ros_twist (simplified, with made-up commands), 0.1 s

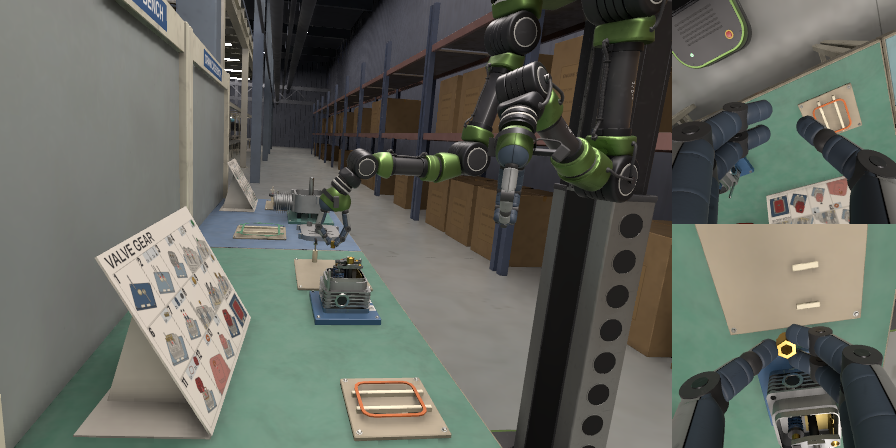R 588 -144 143, 0 -1 -100, -100 5 0, 6, tips 0 -13 146, 12 10 148, -12 10 147. L 360 381 320, 0 0 -100, 50 87 0, 20, tips 0 19 145, 12 -18 146, -12 -18 147. Base. Camera 756 1094 437, -14 -97 -19, -99 13 6

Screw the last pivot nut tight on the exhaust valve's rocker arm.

right_twist: {linear: {x: -0.032, y: 0.251, z: 0.073}, angular: {x: 0.03, y: -0.02, z: 0.41}}
right_gripper: {position: 0.000}
right_thumb: {thumb_x: 0.000, thumb_y: 0.000, thumb_z: 0.000}
right_index: {index_x: 0.000, index_y: 0.000, index_z: 0.000}
right_middle: {middle_x: 0.000, middle_y: 0.000, middle_z: 0.000}
left_twist: {linear: {x: 0.000, y: 0.000, z: 0.000}, angular: {x: 0.00, y: 0.00, z: 0.00}}
left_gripper: {position: 0.020}
left_thumb: {thumb_x: 0.000, thumb_y: 0.000, thumb_z: 0.000}
left_index: {index_x: 0.000, index_y: 0.000, index_z: 0.000}
left_middle: {middle_x: 0.000, middle_y: 0.000, middle_z: 0.000}
cmd_vel: {linear: {x: 0.000, y: 0.000}, angular: {z: 0.00}}
